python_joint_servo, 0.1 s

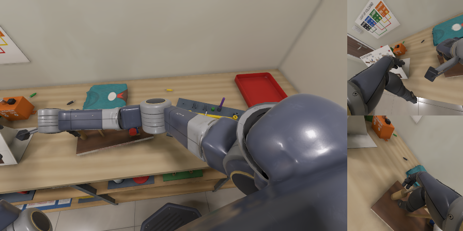R joints -15 65 -67 45 21 -71 67, 623 99 101, 2 -2 -100, 100 -9 2, 42, tips 15 18 124, 24 76 125, 6 75 125, -10 41 60, -22 40 54. L joints 11 47 -1 93 7 -104 -6, 572 266 259, 0 0 -100, -100 0 0, 96, tips 15 12 123, 21 -106 124, 4 -106 125, -13 -107 122, -28 -104 102. Torso joints 622. Base. Camera 95 -41 674, 49 -34 -80, -57 -82 0
right.servo_j([-0.256, 1.136, -1.165, 0.792, 0.367, -1.238, 1.171])
right.gripper.move(0.042)
right.move_thumb(0.015, 0.018, 0.124)
right.move_index(0.024, 0.076, 0.125)
right.move_middle(0.006, 0.075, 0.125)
right.move_ring(-0.010, 0.041, 0.060)
right.move_little(-0.022, 0.040, 0.054)
left.servo_j([0.200, 0.823, -0.022, 1.631, 0.127, -1.812, -0.108])
left.gripper.move(0.096)
left.move_thumb(0.015, 0.012, 0.123)
left.move_index(0.021, -0.106, 0.124)
left.move_middle(0.004, -0.106, 0.125)
left.move_ring(-0.013, -0.107, 0.122)
left.move_little(-0.028, -0.104, 0.102)
torso.move(0.622)
base.move(0.000, 0.000, 0.000)

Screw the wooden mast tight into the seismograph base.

right.gripper.move(0.045)
right.move_thumb(0.015, 0.017, 0.125)
right.move_middle(0.006, 0.077, 0.125)
right.move_ring(-0.010, 0.041, 0.064)
right.move_little(-0.022, 0.040, 0.058)
